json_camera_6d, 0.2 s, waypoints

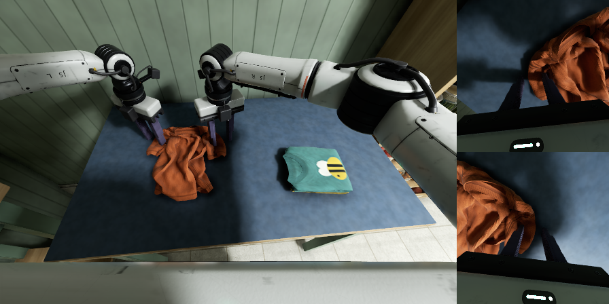R -23 -45 598, 0 59 81, 92 -32 23, 44. L -249 -47 599, 0 58 82, 91 34 -24, 45. Base. Head 0 54. Camera 481, 0 -58 -81
{"right": {"position": [-0.023, -0.045, 0.598], "rotation": [-0.393, -0.742, 0.543, 0.920, -0.320, 0.228], "gripper": 0.044}, "left": {"position": [-0.249, -0.047, 0.599], "rotation": [0.421, -0.741, 0.523, 0.907, 0.343, -0.244], "gripper": 0.045}, "base": [0.000, 0.000, 0.000], "head": [-0.002, 0.950]}

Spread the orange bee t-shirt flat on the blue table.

{"right": {"position": [-0.023, -0.045, 0.598], "rotation": [-0.393, -0.743, 0.542, 0.920, -0.320, 0.228], "gripper": 0.044}, "left": {"position": [-0.249, -0.047, 0.600], "rotation": [0.422, -0.742, 0.522, 0.907, 0.344, -0.244], "gripper": 0.045}, "base": [0.000, 0.000, 0.000], "head": [-0.001, 0.950]}
